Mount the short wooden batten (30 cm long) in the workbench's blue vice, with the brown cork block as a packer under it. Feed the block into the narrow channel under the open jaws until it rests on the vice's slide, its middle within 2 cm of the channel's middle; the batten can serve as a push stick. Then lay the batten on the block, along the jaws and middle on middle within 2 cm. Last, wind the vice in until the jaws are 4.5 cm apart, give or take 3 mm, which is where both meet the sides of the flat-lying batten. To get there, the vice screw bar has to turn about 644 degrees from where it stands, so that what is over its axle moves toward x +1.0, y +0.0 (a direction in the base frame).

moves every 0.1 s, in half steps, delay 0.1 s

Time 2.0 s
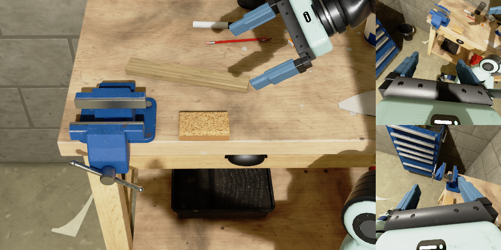C548 R520637410414550490471468590094e622615362 L496639309480561577595493531094e579612243

hold
R502514501497504498500
R506534505494508495500
R513566510486516492500
R519596515480522487496
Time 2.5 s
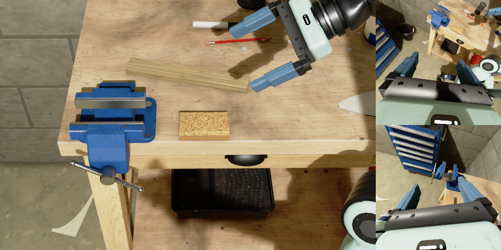C548 R520640411414551492474471592094e622615361 L496639309480561577595493531094e579612243

R524620518473528482500
R525632519472532481500
R527636521470534480500
R527632518472532481495
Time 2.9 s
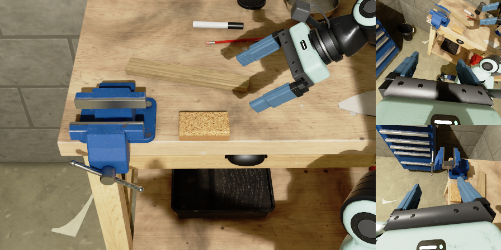C548 R524659414418558497486486598090e619614359 L496639309480561577595493531094e579612243

R525616517475528483500
R520592513480522487500
R514562508487516490500
hold
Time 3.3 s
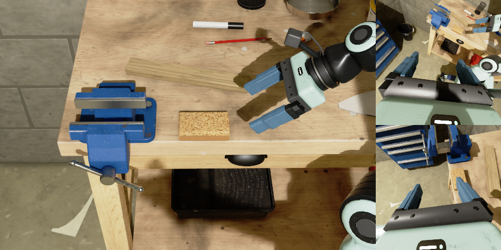C548 R527675416423563500499499600085e615612360 L496639309480561577595493531094e579612243

hold
hold
hold
R500504503
R493516515
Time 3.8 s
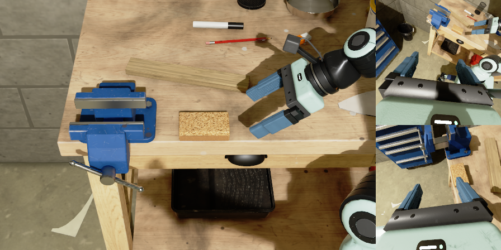C548 R527677416424564501501500600085e615612360 L496639309480561577595493531094e579612243

R488534531
R479558554499498502500
R473578572499496502497
R468592584e468504657
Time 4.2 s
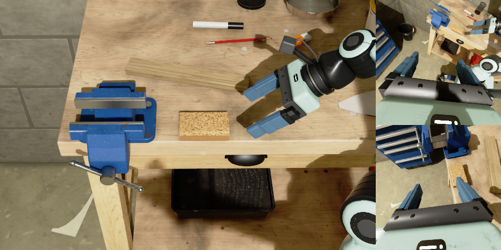C548 R525683422423564500500500600082e613610372 L496639309480561577595493531094e579612243

R467600586500498497500e460514658
R470602578e461524646
R475598566501498498500e466530630
R482584549501500498500e475532605
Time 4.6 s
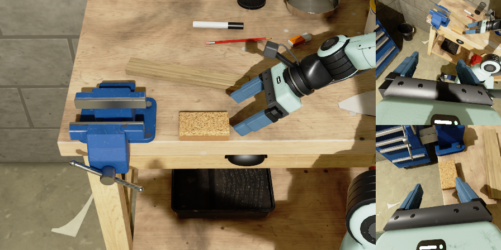C548 R521696433423564498498501600082e607613396 L496639309480561577595493531094e579612243

R489568534e486532577
R494546518
hold
hold
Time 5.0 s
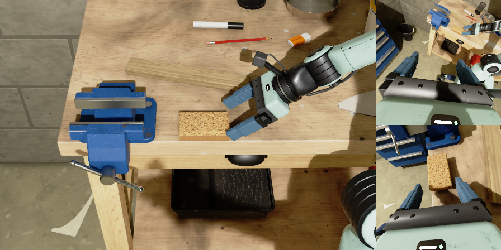C548 R519706439423564498498501600082e606617406 L496639309480561577595493531094e579612243

hold
hold
hold
R497514500500500500493
R496526502
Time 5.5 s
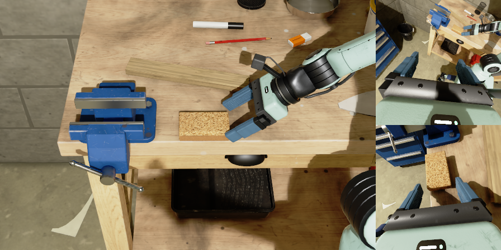C548 R519707439424564498498500600082e606617406 L496639309480561577595493531094e579612243

R496528502502498501500
hold
hold
hold
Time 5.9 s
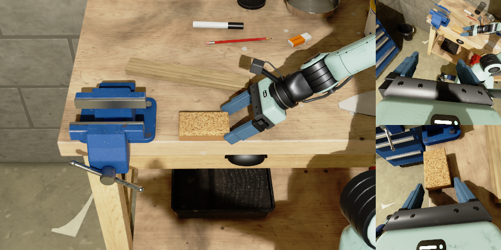C548 R518711439423564498497500600075e607620410 L496639309480561577595493531094e579612243

hold
R500500500500502500495
hold
hold
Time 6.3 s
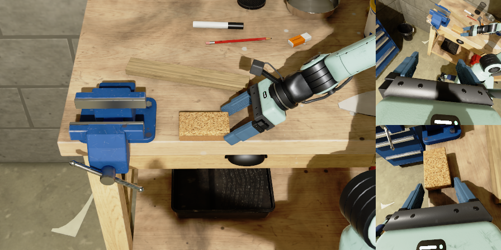C548 R518711439423564498498500600070e607621410 L496639309480561577595493531094e579612243

hold
hold
R500500500500500500460
R500500500500500500460
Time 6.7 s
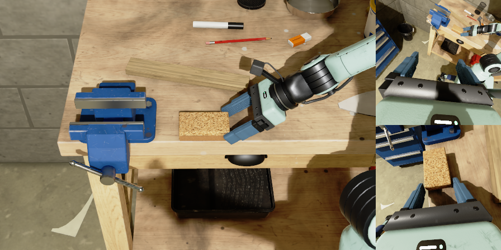C548 R518711439423564499498500600061e607621410 L496639309480561577595493531094e579612243

R500500500500498500490
R500500500500498500490
R500500500500500500490
hold
hold
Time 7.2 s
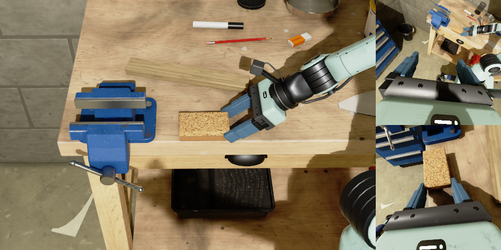C548 R518711439423564498498500600061e607620410 L496639309480561577595493531094e579612243

hold
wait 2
R500476500
R498450496
R491422483
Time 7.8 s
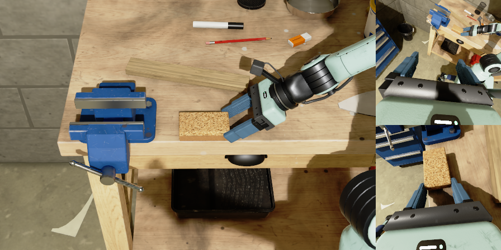C548 R518710439423564499498500600061e606619407 L496639309480561577595493531094e579612243

R479408461
R464412435
R450428417
R444454425
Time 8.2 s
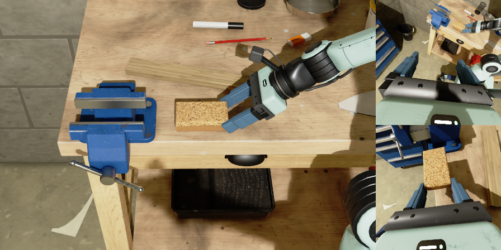C548 R515696434423564499499499600061e604612394 L496639309480561577595493531094e579612243

R446476446
R460490470
hold
hold
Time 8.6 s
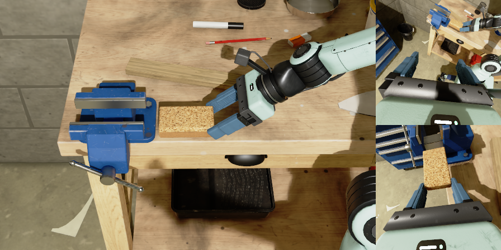C548 R507692425423564499498500600061e603610393 L496639309480561577595493531094e579612243

hold
hold
hold
R485508503
R469514504
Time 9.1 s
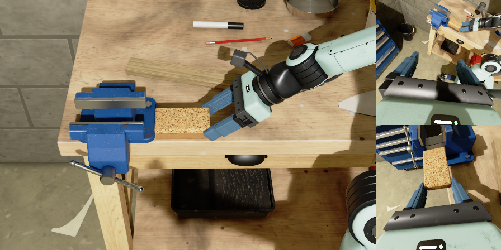C548 R506692425423564499498500600061e603611393 L496639309480561577595493531094e579612243

R450516502
R438512503
R432506501
R427504500
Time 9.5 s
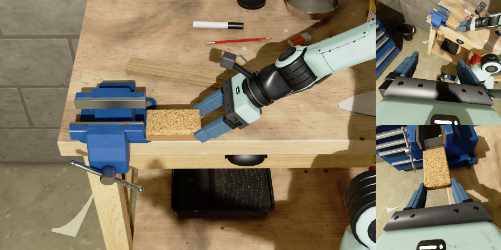C548 R500694425423564499498500600061e597611400 L496639309480561577595493531094e579612243

R426502498e445506539
R426502498500500503500
R429502501501500508500
R436502501500500513500
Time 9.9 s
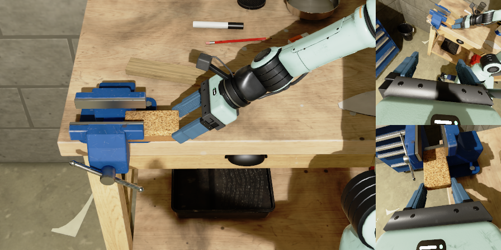C548 R487695425423563499498500600061e589612406 L496639309480561577595493531094e579612243

R444506500501500516500
R450510500499500514500
R455514496499500512500
R458512496
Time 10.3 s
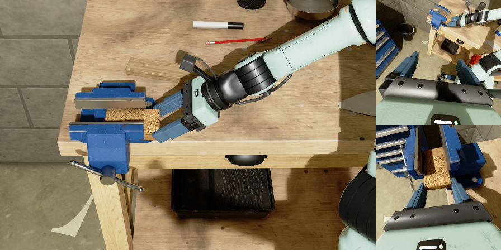C548 R480695426418558499498499600061e593626424 L496639309480561577595493531094e579612243

R461506495
R467502497
R477498497
R486500499
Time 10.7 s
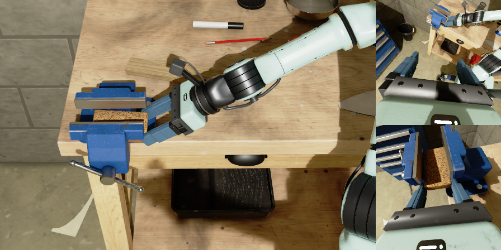C548 R473696425417556499498500600061e590633431 L496639309480561577595493531094e579612243

hold
hold
R497500500
hold
